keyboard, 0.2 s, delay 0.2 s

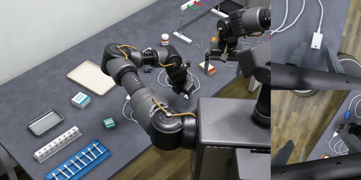R 319 979 1108, 0 100 0, -100 0 9, 110. L 209 1221 1234, 28 92 29, 72 0 -70, 47. Camera 1262, -1 70 72, 100 1 0

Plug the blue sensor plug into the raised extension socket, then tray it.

L> d2 f7 w2 x1
